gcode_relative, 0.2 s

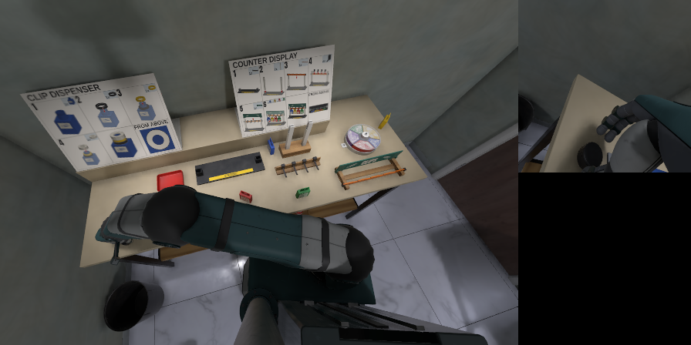R 111 691 32, 0 0 -100, 10 100 0, 45, tips 15 17 124, 24 77 125, 7 77 125. Base. Head 2 62. Camera 4 176 804, 47 2 -88, 4 -100 0

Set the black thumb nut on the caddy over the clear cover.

G91 G1 X0.1 Y-0.2 Z-10.4 A0.0 B0.0 C0.0 S44.9
